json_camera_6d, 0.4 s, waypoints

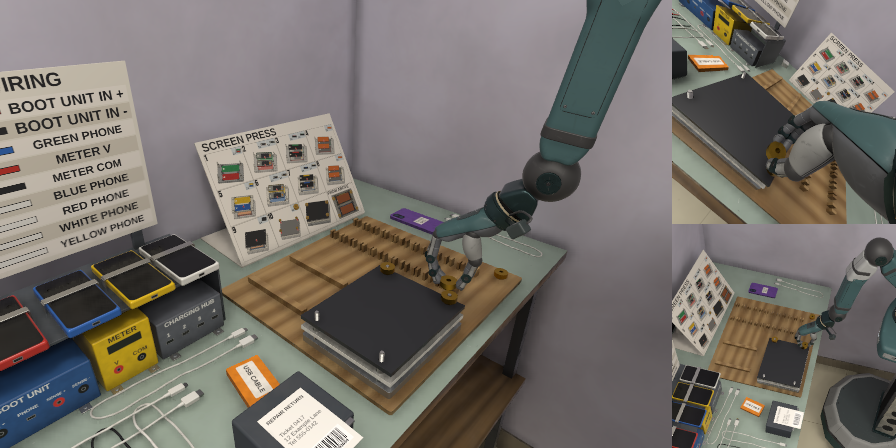R 195 93 762, -8 92 38, -80 -28 53, 22, tips 15 25 124, 24 63 125, 7 62 125. Base. Camera 563, 1 -89 -46
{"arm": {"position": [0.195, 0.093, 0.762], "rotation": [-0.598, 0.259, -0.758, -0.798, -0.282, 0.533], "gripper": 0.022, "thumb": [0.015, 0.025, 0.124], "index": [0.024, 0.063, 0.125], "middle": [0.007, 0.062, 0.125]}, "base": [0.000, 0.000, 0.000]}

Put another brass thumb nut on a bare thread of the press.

{"arm": {"position": [0.093, 0.125, 0.661], "rotation": [-0.354, 0.310, -0.882, -0.933, -0.175, 0.314], "gripper": 0.007, "thumb": [0.016, 0.038, 0.121], "index": [0.023, 0.056, 0.123], "middle": [0.006, 0.056, 0.123]}, "base": [0.000, 0.000, 0.000]}
